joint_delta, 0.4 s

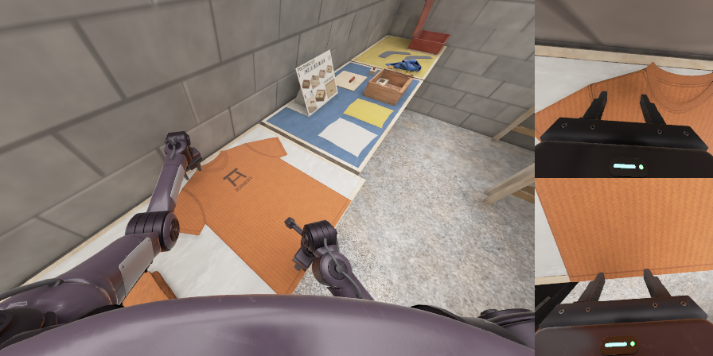R joints -21 19 -31 128 22 -100 -35, 286 -126 61, 0 0 -100, 76 -65 0, 70. L joints 42 8 3 47 9 -83 33, 659 349 60, 9 10 -99, 76 -65 0, 59. Torso joints 800. Base. Head 0 52. Camera 130 0 704, 61 0 -79, 0 -100 0

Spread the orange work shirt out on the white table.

R487507468471490547537489 L507496499449498550505500 B500500500 E499500
